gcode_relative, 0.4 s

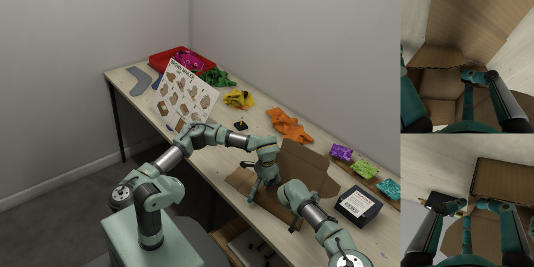R 598 -145 73, 60 -5 -80, 20 98 9, 33, tips 0 -9 147, 15 19 143, -35 19 146. L 592 62 38, 22 0 -98, 34 94 7, 73, tips 0 -5 138, 95 -57 128, -16 -5 146. Base. Camera -149 -433 984, 48 61 -63, 80 -60 3

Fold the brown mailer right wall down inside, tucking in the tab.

T1 G91 G1 X0.0 Y0.3 Z0.1 A0.0 B0.0 C0.0 S28.5
T1 M100 (index) 1.4 -11.8 1.8
T2 G91 G1 X0.0 Y0.0 Z0.0 A0.0 B0.0 C0.0 S73.3
